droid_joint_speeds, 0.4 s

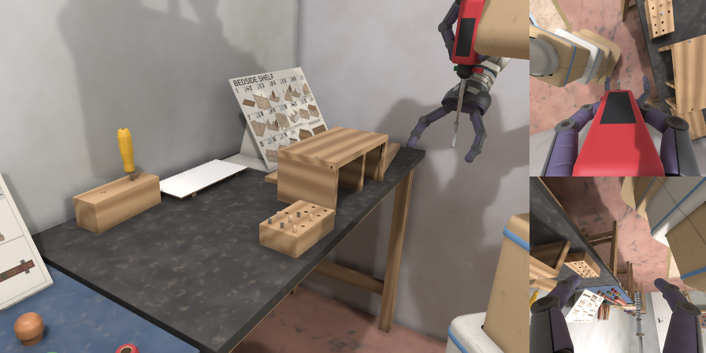R joints 67 3 -97 68 -50 14 -53, 314 66 188, -28 58 -77, -90 -44 0, 110, tips 0 -64 146, 0 63 146. L joints 117 0 -103 111 -68 21 49, 288 56 374, -2 1 -100, 89 46 -1, 34, tips 0 27 145, 0 -23 146. Torso joints 677. Base. Camera -401 569 430, 92 -18 -36, -19 -98 0

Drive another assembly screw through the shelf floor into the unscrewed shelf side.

[0.00, -0.01, 0.00, -0.02, 0.00, 0.02, -0.01, 0.12, 0.000, 0.000, 0.000, 0.000, 0.000, 0.000, 0.00, 0.00, -0.01, -0.02, 0.00, 0.00, -0.02, 0.85, 0.000, 0.000, 0.000, 0.000, 0.000, 0.000, 0.000, 0.023, -0.008, 0.019]
